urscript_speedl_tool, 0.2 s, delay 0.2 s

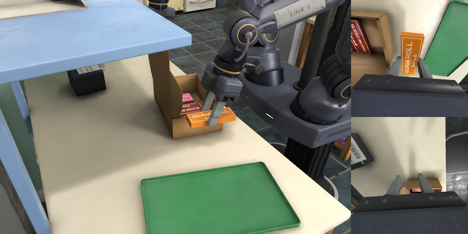R -73 380 994, -10 99 -12, 96 13 26, 44. L 80 423 604, -27 96 -8, 27 0 -96, 41. Base. Camera 542, -1 58 82, 100 1 0

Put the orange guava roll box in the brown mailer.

speedl(in_tool([0.002, 0.000, 0.000, 0.00, 0.00, 0.00]), a=5) # right
rq_move(153) # right
speedl(in_tool([0.010, -0.224, 0.071, 0.00, 0.00, 0.00]), a=5) # left
rq_move(183) # left
set_base([0.000, 0.000, 0.00])
